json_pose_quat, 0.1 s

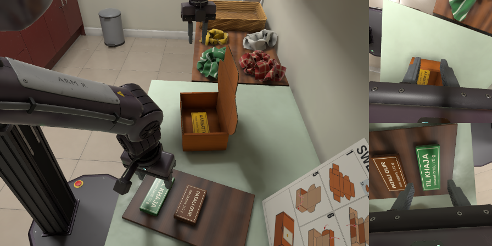R 379 -265 90, 8 19 -98, -91 40 0, 62. L 528 228 227, 1 -4 -100, 100 9 0, 36. Base. Camera 420 -657 641, 6 73 -68, 100 -6 1
{"right": {"position": [0.379, -0.265, 0.090], "rotation": [0.086, -0.543, 0.833, 0.057], "gripper": 0.062}, "left": {"position": [0.528, 0.228, 0.227], "rotation": [0.016, 0.675, 0.738, -0.012], "gripper": 0.036}, "base": [0.000, 0.000, 0.000]}

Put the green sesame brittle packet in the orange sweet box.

{"right": {"position": [0.381, -0.265, 0.078], "rotation": [0.087, -0.539, 0.836, 0.056]}, "left": {"position": [0.531, 0.229, 0.225], "rotation": [0.015, 0.675, 0.738, -0.013]}}
